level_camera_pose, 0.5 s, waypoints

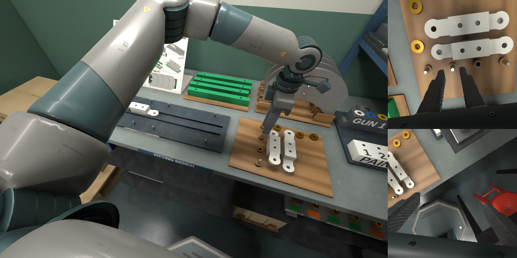R 411 200 127, 12 99 2, 52 -4 -85, 128. L 262 437 408, 0 100 1, -31 1 -95, 30. Base. Head 26 48. Camera 512, 0 74 67, 100 0 0
R603550282512599502552496415128 L566609352500600501469501405030 B500500500 E500500

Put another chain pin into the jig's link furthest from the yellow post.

L565618352499600500468500405030
